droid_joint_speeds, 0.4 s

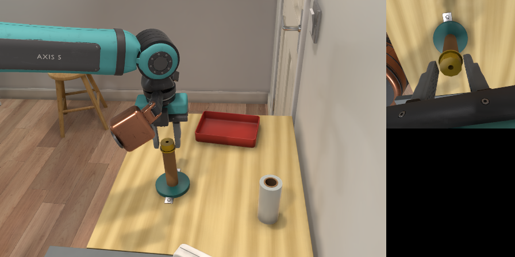R joints -7 16 88 0 75 111, 812 93 145, 0 0 -100, 97 -24 1, 39. Camera 768 -575 669, 13 79 -59, 98 -20 -6

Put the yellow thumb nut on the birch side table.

[0.00, -0.01, 0.01, 0.00, -0.02, 1.29, 0.82]
